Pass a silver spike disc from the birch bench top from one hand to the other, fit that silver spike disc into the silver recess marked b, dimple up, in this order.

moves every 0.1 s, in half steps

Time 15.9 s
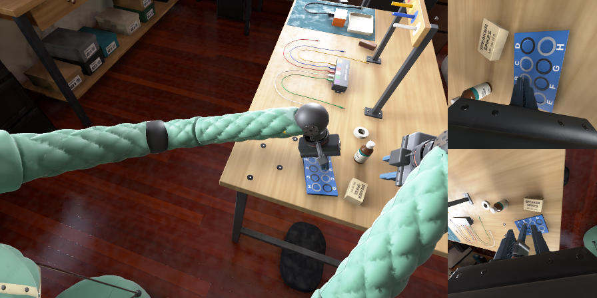C554 R601631332503591542472541413034e522644232 L584672358544589487415546525002e442664384

L499502497
L499496497
hold
hold
R497496496
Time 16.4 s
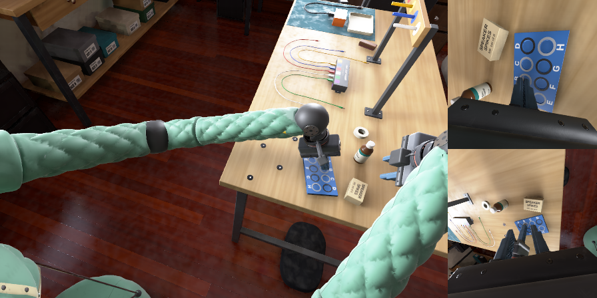C554 R601631332503591542472541413034e522644232 L584672358544589487415546525002e442664384

hold
hold
L499496497502500501510
L499496497502498505500
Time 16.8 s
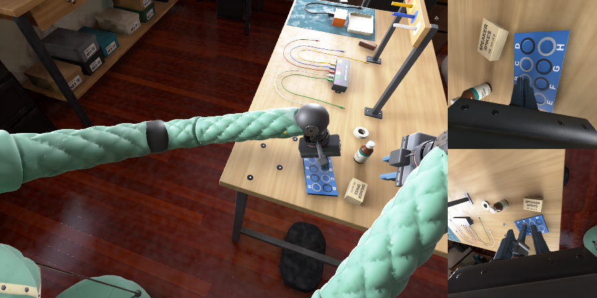C554 R601631332503591542472541413034e522644231 L584672358543589488414545525002e442664384

L499494497504498511514
L499496497505500516500
L499500497506500519504
L497502496505500521500
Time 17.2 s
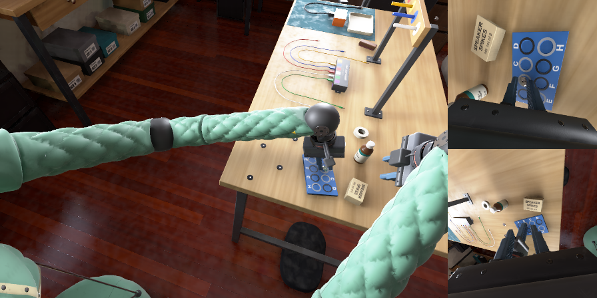C554 R601631332503591542472541413034e522644231 L584672358534594490410535526020e446660382

L496500498506500523504
L496500498506500523500
L498500499507500521504
L498500499507500517500
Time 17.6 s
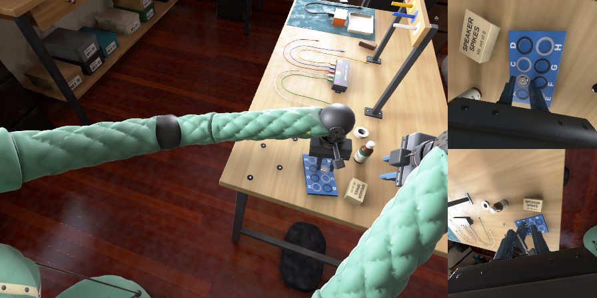C554 R601631332503591542472541413034e522644231 L584673358516599495405517527028e453653380

L498498499505500512500
L499496497503500508500
L503496495
L505496494
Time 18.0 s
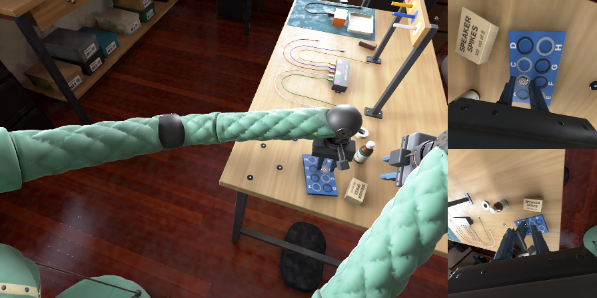C554 R601631332503591542472541413034e522644231 L584673358511599497404512527028e456650378

L506496496500500500503
L504486497500500496500
L499474497498500490508
L491454500494500481500e487514507
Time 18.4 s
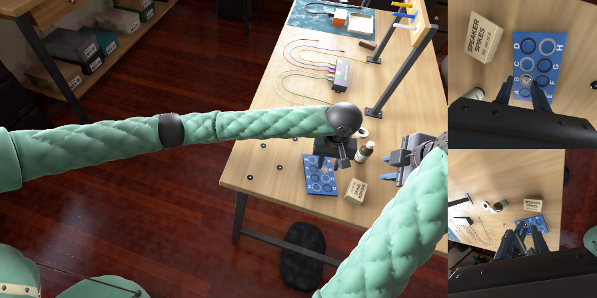C554 R601631332503591542472541413034e522644231 L585670358516599496405517527036e456650379

L486438502492500476505e477518515
L479430505492500471500e468520524
L477434506492500471503e465520525
L476448504492500476500e468520520
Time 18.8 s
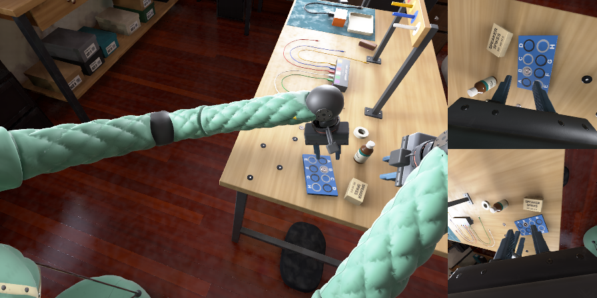C554 R600631332503591542472541413034e522644231 L581657359536593490411537525044e448655385

L479456503494500481500e476516513
L485470504495500487500
L491480500497500492500
hold
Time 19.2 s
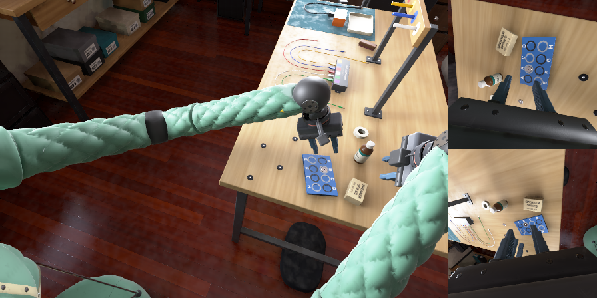C554 R601631332503591542472541413034e522644231 L578651360544589487414546524044e443657388

hold
hold
L498496499
hold
L498496499
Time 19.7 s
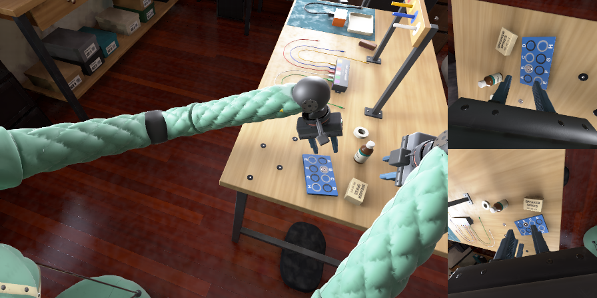C554 R601631332503591542472541413034e522644231 L578651360544589487414545524044e442657388

L498496499
hold
hold
hold
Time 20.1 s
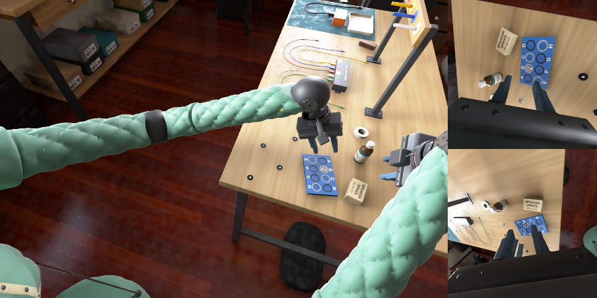C554 R601631332503591542472541413034e522644231 L578651360544589487414545524044e442657388

hold
hold
hold
hold
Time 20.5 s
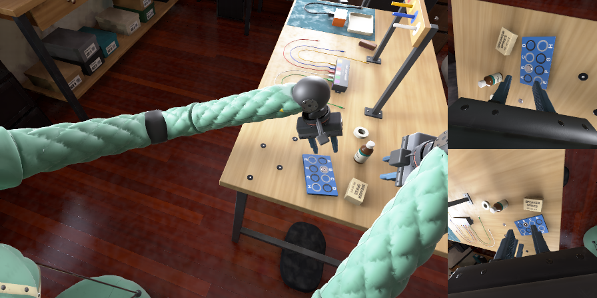C554 R601631332503591542472541413034e522644231 L578651360544589487414545524044e442657388

done
